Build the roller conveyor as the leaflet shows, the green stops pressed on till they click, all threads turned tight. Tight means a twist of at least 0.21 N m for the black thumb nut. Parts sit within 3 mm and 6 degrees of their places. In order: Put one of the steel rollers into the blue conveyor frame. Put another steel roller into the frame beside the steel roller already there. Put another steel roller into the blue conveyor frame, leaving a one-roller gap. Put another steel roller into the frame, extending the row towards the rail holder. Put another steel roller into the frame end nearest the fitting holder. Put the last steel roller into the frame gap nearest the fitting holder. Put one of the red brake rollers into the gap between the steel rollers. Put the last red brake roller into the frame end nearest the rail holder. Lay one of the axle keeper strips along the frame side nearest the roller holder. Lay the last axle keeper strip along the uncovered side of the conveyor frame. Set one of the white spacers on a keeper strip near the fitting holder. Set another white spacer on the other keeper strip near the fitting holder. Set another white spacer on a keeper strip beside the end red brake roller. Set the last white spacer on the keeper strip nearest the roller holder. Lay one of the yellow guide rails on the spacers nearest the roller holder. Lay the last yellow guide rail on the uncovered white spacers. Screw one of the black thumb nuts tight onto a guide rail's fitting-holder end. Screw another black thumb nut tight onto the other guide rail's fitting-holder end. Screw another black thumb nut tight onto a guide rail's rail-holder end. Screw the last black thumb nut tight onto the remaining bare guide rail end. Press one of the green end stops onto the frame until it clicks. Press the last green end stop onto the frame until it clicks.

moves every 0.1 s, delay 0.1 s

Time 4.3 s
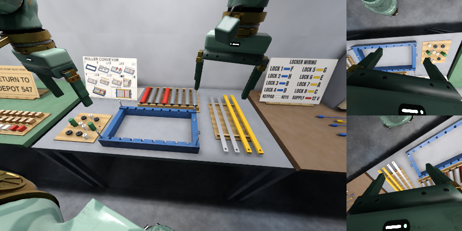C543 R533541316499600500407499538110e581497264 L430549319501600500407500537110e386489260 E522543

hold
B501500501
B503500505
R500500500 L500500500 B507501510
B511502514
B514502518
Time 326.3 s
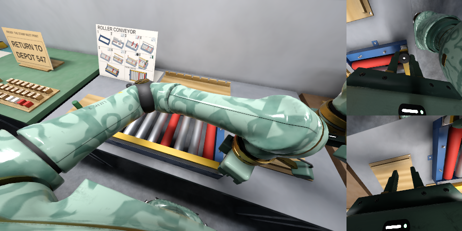C552 R581580282500600501405500531033e628509229 L540590272500600500433500426027e482556311 E517552

L500499499500477500500
L499499500500457500500
L499499501500448500500
L499499500500446499500
L500499499500445499500e498479503
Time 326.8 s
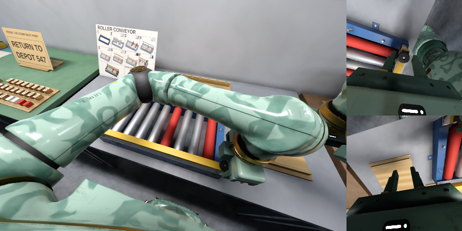C552 R581580282500600501405500531033e628509229 L540590272500600500491500400043e481548313 E517552

L500499499500446500500
L499500500500446500500
L499500500500446499500
L500499500500446499500e499478500
L500499500500446500500
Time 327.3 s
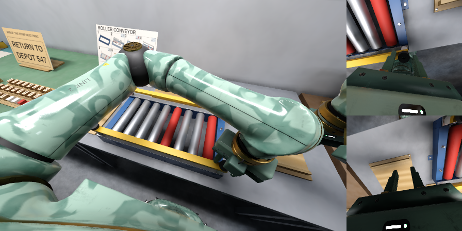C552 R581580282500600501405500531033e628509230 L540590272500600500581500441043e481535314 E517552

L499499499500446500500
L499499499500446500500
L499499500500445499500
L500499500500446499500
L500500499500447500500e502479493
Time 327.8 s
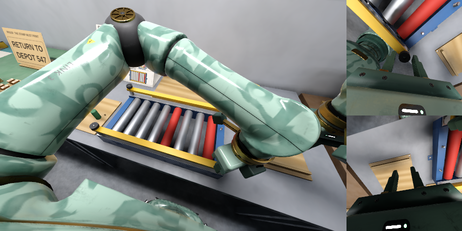C552 R581580282500600501405500531033e628509230 L540590272500600500587500549043e481519312 E517552

L500500499500447500500
L499499500500446500500
L499499500500446500500
L499499500500446500500
L499499499500446500500
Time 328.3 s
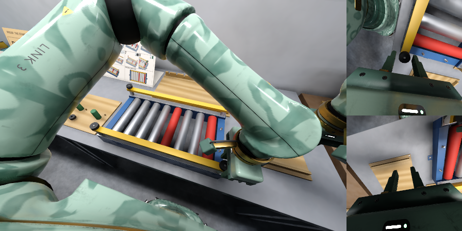C552 R581580282500600501405500531033e628509230 L540590273500600500503500600043e482506306 E517552

L500499499500447500500
L500500500501446500500
L500500500501446499500e503482485
L500499500500453499460e500493494
L499499499500492500460
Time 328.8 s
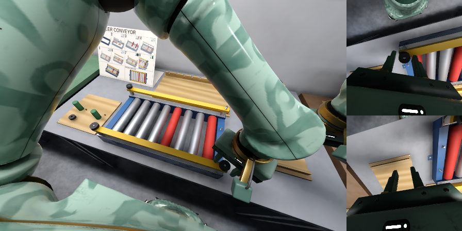C552 R581580282500600501405500531033e628509230 L540590272500600500418500558032e484496298 E517552

L499499500500533500468
L500499499499552500500
L500499499499555500500
L500499499499554500500
L500499499500555501500
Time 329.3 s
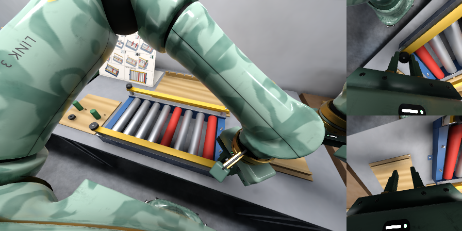C552 R581580282500600501405500531033e628509229 L539590272500600500478500598027e482504305 E517552

L500499498500555501500
L501499498499554501500
L501499498499554500500
L501499498499554500500
L500499498499555500500
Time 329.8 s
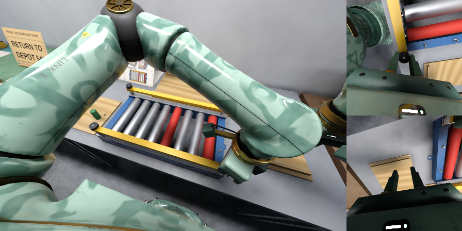C552 R581580282500600501405500531033e628509229 L539590273500600501573500569027e481518311 E517552

L500499498499554501500e500528505
L500499497499554501500
L500499497499554501500
L500499497499555501500
L500499497499555501500
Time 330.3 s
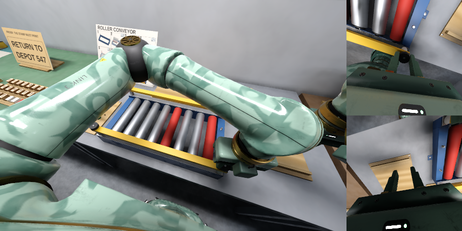C552 R581580282500600501405500531033e628509229 L540590273500600501593500464027e480535314 E517552

L500499497499555501500e502526499
L500498497499555501500
L500498498499554501500
L500498498500554501500e502524495
L500498498500554501500
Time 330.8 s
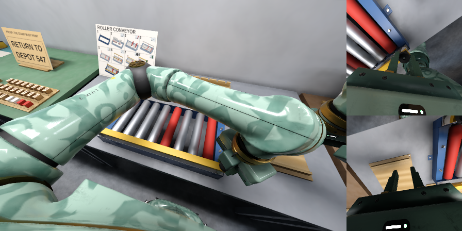C552 R581580282500600501405500531033e628509229 L539590273500600500517500401027e481548313 E517552

L500498498500555501500
L500498498500554501500
L500498499500550501500e502508497
L500498499500531500500
L500498499500511500500
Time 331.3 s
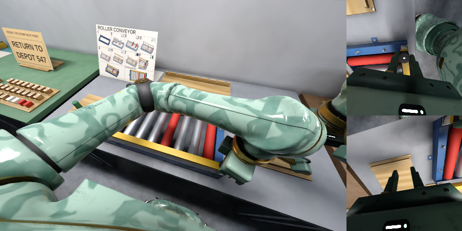C552 R581580282500600501405500531033e628509230 L540590273500600500434500425027e482556311 E517552

hold
hold
L500498499500477500516
L500498499500454500500
L500499500500446500500
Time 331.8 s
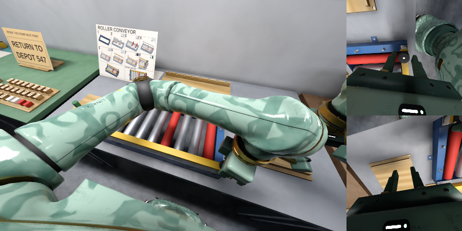C552 R581580282500600501405500531033e628509230 L540590272500600501462500408043e482551312 E517552

L499500500500446499500
L499499500500446499500e498479504
L499499499500446499500
L500500499500446500500
L500499500500447500500
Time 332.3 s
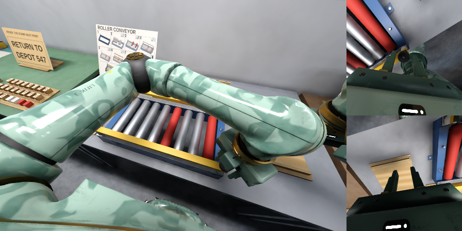C552 R581580282500600501405500531033e628509230 L540590272500600501560501420043e481537314 E517552

L499499500500446499500
L499499500500446499500e497479500
L499499499500447500500
L500499499500446500500
L500500500500445499500
